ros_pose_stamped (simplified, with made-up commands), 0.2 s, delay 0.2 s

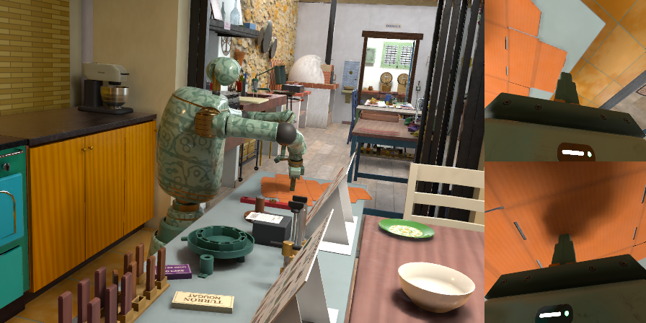R 493 16 795, 1 21 -98, 3 98 21, 0. L 465 345 879, -5 -7 -100, -7 100 -7, 0. Base. Camera 227 -2148 1372, 1 98 -21, 100 0 7
right_pose: {position: {x: 0.4928, y: 0.0164, z: 0.7950}, orientation: {x: 0.016, y: 0.994, z: 0.107, w: 0.005}}
right_gripper: {position: 0.0000}
left_pose: {position: {x: 0.4647, y: 0.3452, z: 0.8788}, orientation: {x: 0.033, y: -0.998, z: 0.037, w: 0.026}}
left_gripper: {position: 0.0000}
base: {forward: 0.0000, left: 0.0000, turn_left: 0.000}

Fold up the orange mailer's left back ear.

right_pose: {position: {x: 0.4939, y: 0.0152, z: 0.7849}, orientation: {x: 0.017, y: 0.994, z: 0.104, w: 0.004}}
left_pose: {position: {x: 0.4927, y: 0.3291, z: 0.8919}, orientation: {x: -0.004, y: -1.000, z: -0.020, w: 0.014}}
base: {forward: 0.0001, left: 0.0001, turn_left: 0.000}
